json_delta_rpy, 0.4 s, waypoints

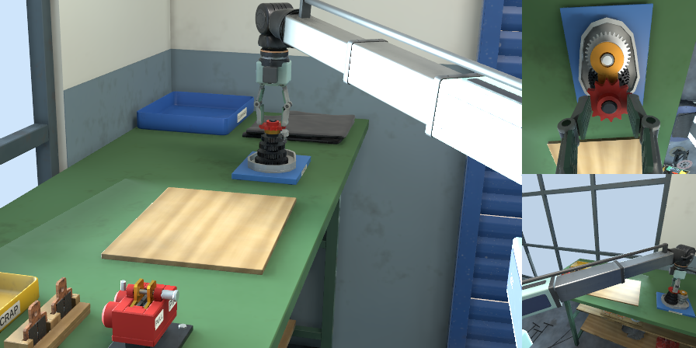R 637 -732 950, 0 0 -100, -100 0 0, 44. Base. Camera 283 982 1350, 21 -93 -29, -97 -22 2

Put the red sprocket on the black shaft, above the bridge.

{"arm": {"position": {"x": -0.1, "y": 2.2, "z": 32.0}, "rotation": {"roll": 0.0, "pitch": -0.1, "yaw": 0.0}, "grip": 0.73}, "base": {"forward": -0.2, "left": 0.0, "turn_left": 0.0}}
